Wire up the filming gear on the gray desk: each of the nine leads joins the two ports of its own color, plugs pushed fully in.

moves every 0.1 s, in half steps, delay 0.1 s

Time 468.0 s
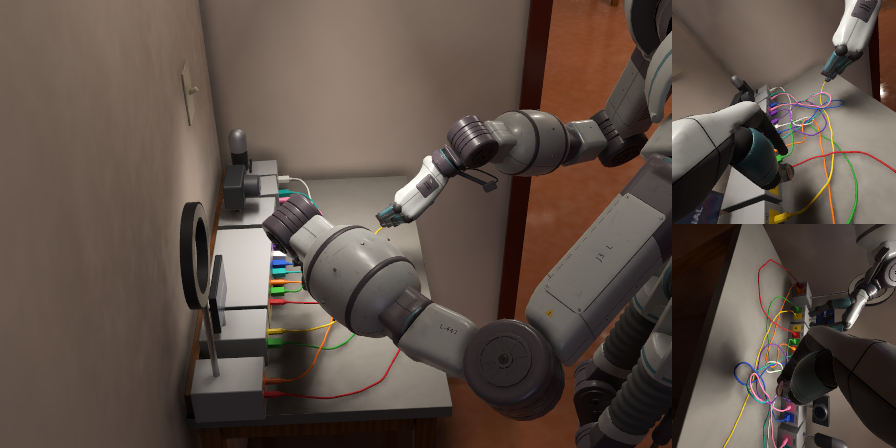C535 R519743600446572544442506419000t520548654i525564655m509554589e655727655 L476740549499600508515508401007t521461653i524422655m509445593e552693436

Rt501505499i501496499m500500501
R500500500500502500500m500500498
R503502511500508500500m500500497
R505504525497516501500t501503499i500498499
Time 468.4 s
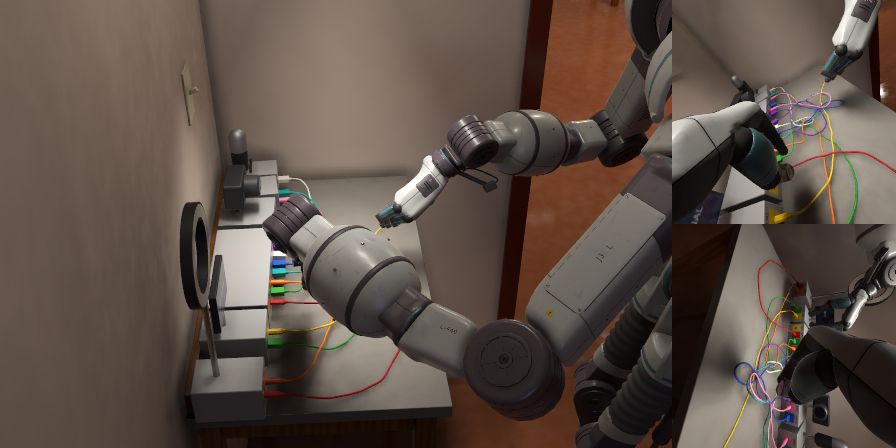C535 R519743600447572544441506419000t520549653i525565655m509554590e655728655 L476740549499600508515508401007t521461653i524422655m509445593e552693436

R508504540495526503500t501501499i500500499m500501500
R509506551495532503500i500501500m500500503
R512506556494536505500t501498499i500507500m500500505
R511508558494538505500t501502500i500504501
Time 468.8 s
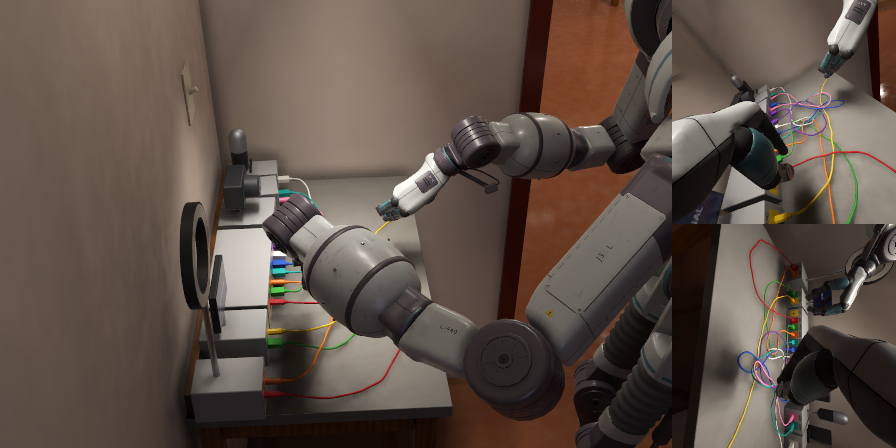C535 R521744608454573550428503430000t520547654i526563655m509554589e660730650 L476740549499600508515508401007t521461653i524422655m509445593e552693436

R511506558496538505500t500499500i499505500
R511506560496540505500t500498500i499504500
R511506558496540505500t500495500i499506500
R511504558498538506500t500499500i499501500
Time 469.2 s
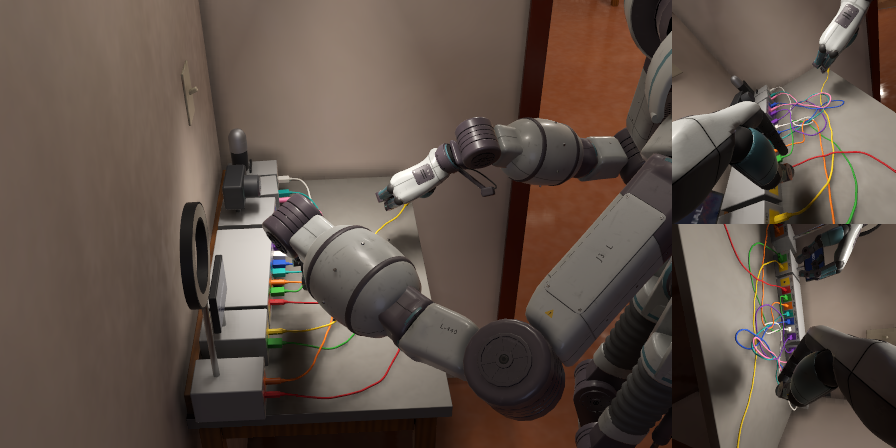C535 R524745621467574558412497453000t521547653i525569655m509554593e667734641 L476740549499600508515508401007t521461653i524422655m509445593e552693436

R511502560498538506500t500497500i499502500
R511502560498538508500t501499500
R511504560500538508500t501497500i500503500
R511506560500538506500t500499500i500501500
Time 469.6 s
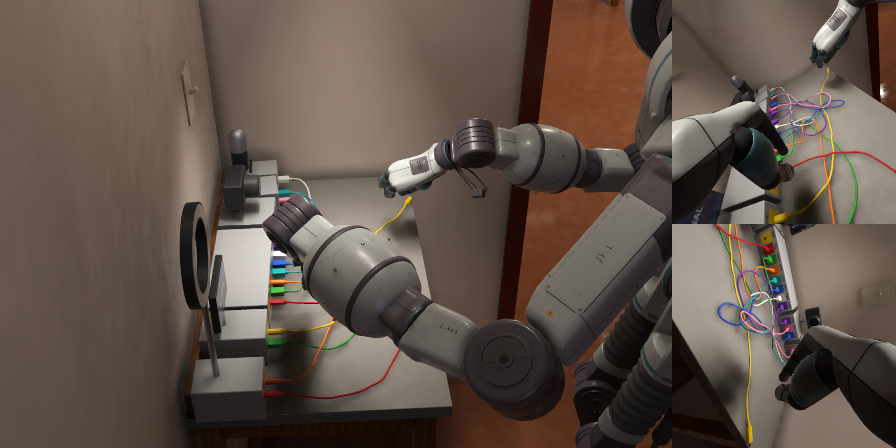C535 R527746634480575563403492479000t521543653i524573655m509554593e669738630 L476740549499600508515508401007t521461653i524422655m509445593e552693436

R511506560500540506500t500497500i500503500
R511506560500540508500t500499500i500501500
R511510560500538508500t500497500i500503500e486508466
R511512558500536506500t500499500i500501500e482502503
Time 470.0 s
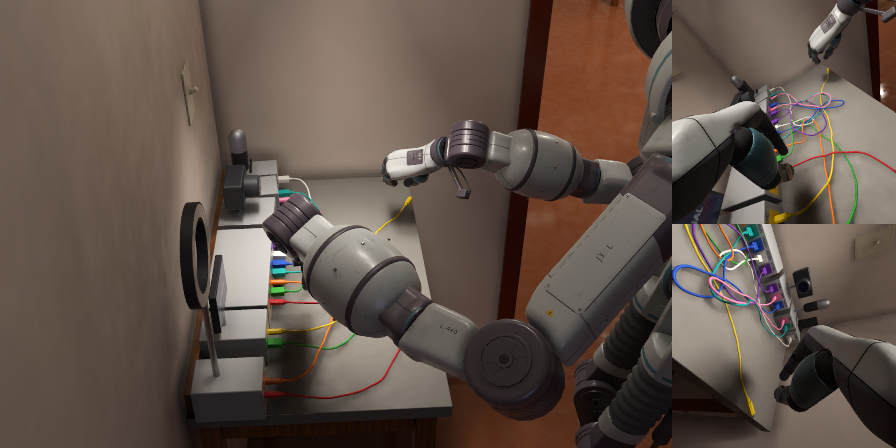C535 R530748647495576565401487507003t521541653i524575655m509554593e667741619 L476740549499600508515508401007t521461653i524422655m509445593e552693436

R508510549503530505500t500498500i499502500e482500509
R505508537503522505500e486502498
R500500519501512503500
hold
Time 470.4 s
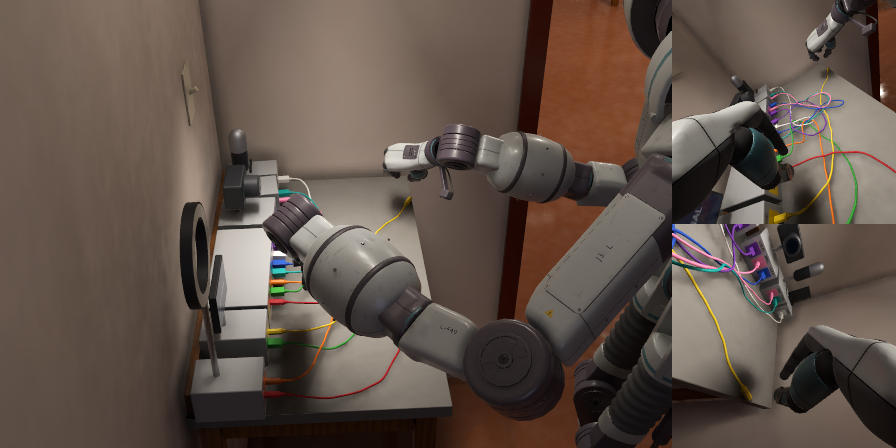C535 R532750658506576565406483528006t521539653i523577655m509554593e664741619 L476740549499600508515508401007t521461653i524422655m509445593e552693436

R501500498
hold
hold
R499510496506504495500e496498505
